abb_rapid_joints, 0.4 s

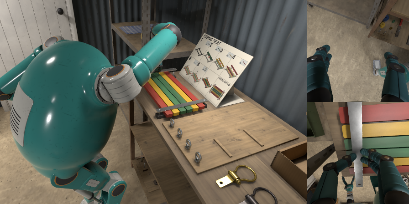R joints 134 19 -102 60 -60 77 -9, 540 103 903, 0 1 -100, -32 -95 0, 8, tips 0 -12 144, 12 13 146, -12 13 146. L joints -37 18 8 127 -149 37 -100, 163 372 583, 51 0 -86, 0 -100 0, 126, tips 0 75 145, 12 -74 147, -12 -74 147. Torso joints 394. Base. Camera -251 -755 1441, 56 62 -55, 75 -66 3
T_ROB_R: MoveAbsJ [134.5,18.6,-101.8,59.5,-59.7,76.7,-8.8], vmax, fine, tool0;
T_ROB_R: g_MoveTo 8.1;
T_ROB_R: Set_thumb [0.0,-11.7,144.2];
T_ROB_R: Set_index [11.5,13.5,145.8];
T_ROB_R: Set_middle [-11.5,13.4,145.8];
T_ROB_L: MoveAbsJ [-36.5,17.8,8.5,126.8,-148.9,37.1,-100.3], vmax, fine, tool0;
T_ROB_L: g_MoveTo 126.1;
T_ROB_L: Set_thumb [0.0,75.1,145.4];
T_ROB_L: Set_index [11.5,-74.1,146.5];
T_ROB_L: Set_middle [-11.5,-74.1,146.5];
Set_torso [393.5];
Set_base [0.0,0.0,0.0];

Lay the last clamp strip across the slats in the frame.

T_ROB_R: MoveAbsJ [133.6,18.6,-102.0,59.4,-59.8,76.5,-9.3], vmax, fine, tool0;
T_ROB_R: g_MoveTo 0.0;
T_ROB_R: Set_thumb [0.0,3.7,136.7];
T_ROB_R: Set_index [11.5,1.1,140.8];
T_ROB_R: Set_middle [-11.5,1.0,140.8];
